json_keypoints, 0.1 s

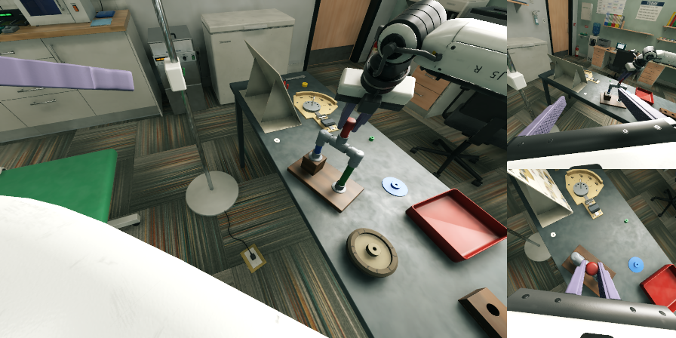R 632 -35 251, 41 4 -91, 7 -100 -1, 27. L 315 356 433, 85 -36 -38, -26 -92 28, 128. Base. Camera 135 31 571, 59 26 -76, 40 -92 0
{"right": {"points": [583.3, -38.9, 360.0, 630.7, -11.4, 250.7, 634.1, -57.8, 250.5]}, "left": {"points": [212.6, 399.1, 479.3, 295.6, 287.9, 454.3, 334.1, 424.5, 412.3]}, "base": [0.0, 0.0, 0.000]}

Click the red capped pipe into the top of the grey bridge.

{"right": {"points": [586.9, -39.3, 323.8, 631.5, -25.9, 212.7, 633.0, -45.8, 212.7]}, "left": {"points": [217.3, 399.2, 478.5, 300.2, 288.0, 453.0, 338.4, 424.6, 410.9]}}
